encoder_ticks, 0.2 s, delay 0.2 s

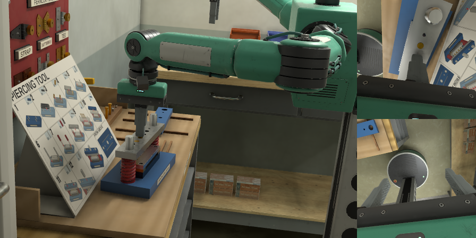R joints 119 51 -86 123 -59 101 -104, 409 -202 341, 0 1 -100, 0 -100 -1, 110. L joints 116 79 -117 105 -86 87 -63, 505 501 143, 0 0 -100, 100 3 0, 0. Torso joints 614. Base. Camera 254 1670 566, 13 -94 -31, -99 -16 6
3408,2631,1069,3452,1371,3199,864,110,3371,2948,715,3248,1072,3039,1329,0,614,0,0,2048

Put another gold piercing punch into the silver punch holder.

3407,2629,1068,3450,1371,3199,863,110,3357,2949,710,3248,1066,3023,1328,0,614,0,0,2048
